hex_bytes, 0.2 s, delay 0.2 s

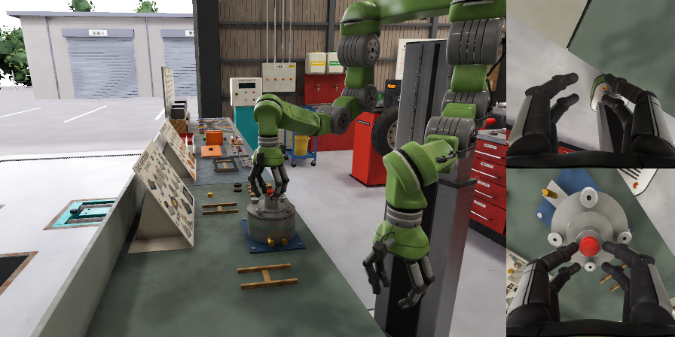R 43 362 989, 0 100 0, 82 0 -58, 34, tips 18 -25 147, 18 25 147, -18 25 147, -18 -25 147. L 274 419 578, 0 100 1, -65 0 76, 37, tips 19 27 146, 18 -26 147, -18 -26 147, -18 27 146. Base. Camera 519, 0 28 96, 100 1 0

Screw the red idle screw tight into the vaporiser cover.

7FC7FC809800805826C6580D8337FF8007CE7FF8007D88018008267FD800800800800800800B3C800800800800800800800800800800800800800800800
